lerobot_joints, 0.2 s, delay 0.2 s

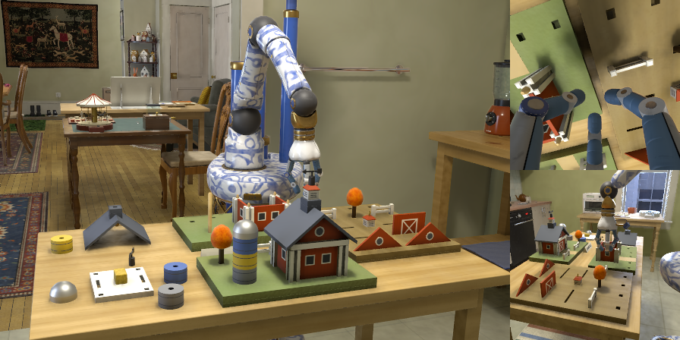R joints -19 24 7 110 1 47 -40, 440 195 98, -3 5 -100, 42 91 4, 28, tips 0 -22 147, 19 11 147, -20 11 147. Torso joints 512. Base. Camera 2021 96 488, -98 -3 -21, -3 100 2
{"j1.pos": -19.2, "j2.pos": 23.7, "j3.pos": 7.1, "j4.pos": 109.9, "j5.pos": 0.9, "j6.pos": 46.8, "j7.pos": -40.0, "grip.pos": 20, "thumb_x.pos": 0.0, "thumb_y.pos": -22.1, "thumb_z.pos": 146.6, "index_x.pos": 19.1, "index_y.pos": 10.8, "index_z.pos": 146.8, "middle_x.pos": -19.6, "middle_y.pos": 10.8, "middle_z.pos": 147.0, "t1.pos": 511.8, "forward.pos": 0.0, "left.pos": 0.0, "turn_left.pos": 0.0}

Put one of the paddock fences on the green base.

{"j1.pos": -27.1, "j2.pos": 24.7, "j3.pos": 3.2, "j4.pos": 110.9, "j5.pos": 1.3, "j6.pos": 44.0, "j7.pos": -17.9, "grip.pos": 20, "thumb_x.pos": 0.0, "thumb_y.pos": -22.9, "thumb_z.pos": 146.7, "index_x.pos": 19.1, "index_y.pos": 10.7, "index_z.pos": 146.8, "middle_x.pos": -19.6, "middle_y.pos": 10.7, "middle_z.pos": 147.0, "t1.pos": 511.8, "forward.pos": 0.0, "left.pos": 0.0, "turn_left.pos": 0.0}
